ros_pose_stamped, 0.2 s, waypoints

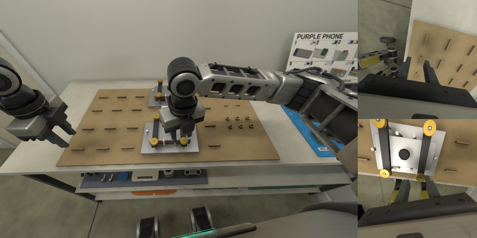R 345 -60 114, 0 0 -100, 23 -97 0, 39. L 383 278 133, 1 0 -100, 99 -14 1, 33. Base. Head -10 50. Camera 116 -13 473, 63 -11 -77, -17 -99 0
right_pose: {position: {x: 0.3447, y: -0.0599, z: 0.1143}, orientation: {x: -0.994, y: -0.113, z: -0.001, w: 0.002}}
right_gripper: {position: 0.0393}
left_pose: {position: {x: 0.3828, y: 0.2783, z: 0.1330}, orientation: {x: 0.755, y: 0.656, z: 0.004, w: 0.001}}
left_gripper: {position: 0.0334}
base: {forward: 0.0000, left: 0.0000, turn_left: 0.000}
head: {pan: -0.169, tilt: 0.871}

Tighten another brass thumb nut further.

right_pose: {position: {x: 0.3471, y: -0.0461, z: 0.1143}, orientation: {x: -0.938, y: -0.346, z: 0.000, w: 0.002}}
left_pose: {position: {x: 0.3829, y: 0.2783, z: 0.1331}, orientation: {x: 0.755, y: 0.656, z: 0.004, w: 0.001}}
